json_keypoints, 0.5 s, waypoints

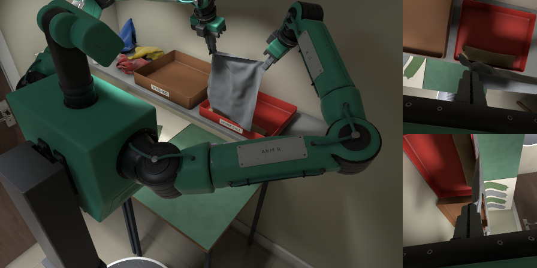R 574 -239 1495, 16 44 -88, -99 6 -15, 2. L 572 -24 1491, 33 0 -94, 0 -100 0, 2. Base. Camera -263 -590 1960, 61 44 -66, 60 -80 3
{"right": {"points": [554.6, -292.3, 1601.1, 584.4, -239.9, 1496.8, 563.0, -238.6, 1493.6]}, "left": {"points": [532.3, -23.7, 1604.2, 572.0, -34.8, 1491.0, 571.9, -12.8, 1491.0]}, "base": [0.0, 0.0, 0.000]}

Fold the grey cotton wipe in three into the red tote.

{"right": {"points": [646.8, -325.8, 1580.6, 671.9, -253.0, 1488.0, 651.6, -251.6, 1485.9]}, "left": {"points": [615.4, -32.9, 1590.7, 658.9, -43.4, 1478.9, 659.0, -23.4, 1478.8]}, "base": [-0.1, 0.0, 0.000]}
